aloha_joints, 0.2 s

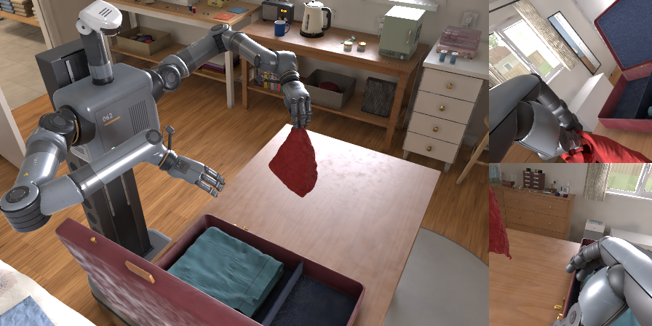R joints 65 65 -56 136 -137 64 -79, 449 23 235, 15 51 -85, 99 -1 17, 70, tips 17 3 123, 27 90 125, 6 90 124, -16 90 121. L joints 25 102 -13 115 119 -32 -15, 593 291 354, 36 -26 -89, -70 55 -45, 0, tips 15 -37 124, 24 -50 125, 6 -50 125, -13 -47 121. Torso joints 607. Base. Camera 1116 -671 1054, -48 62 -62, 80 60 -2
[0.432, 1.775, -0.225, 2.015, 2.069, -0.558, -0.267, 0.00, 0.015, -0.037, 0.124, 0.024, -0.050, 0.125, 0.006, -0.050, 0.125, -0.013, -0.047, 0.121, 1.139, 1.138, -0.985, 2.368, -2.383, 1.124, -1.372, 0.73, 0.017, 0.003, 0.123, 0.027, 0.090, 0.125, 0.006, 0.090, 0.124, -0.016, 0.090, 0.121, 0.607, 0.000, 0.000, 0.000]

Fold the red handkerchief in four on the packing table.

[0.434, 1.876, -0.222, 2.067, 2.004, -0.444, -0.084, 0.00, 0.021, -0.073, 0.107, 0.022, -0.029, 0.115, 0.006, -0.039, 0.120, -0.012, -0.047, 0.121, 1.104, 1.156, -0.977, 2.363, -2.400, 1.023, -1.375, 0.73, 0.017, 0.003, 0.123, 0.027, 0.089, 0.125, 0.006, 0.090, 0.125, -0.016, 0.090, 0.121, 0.607, 0.000, 0.000, 0.000]
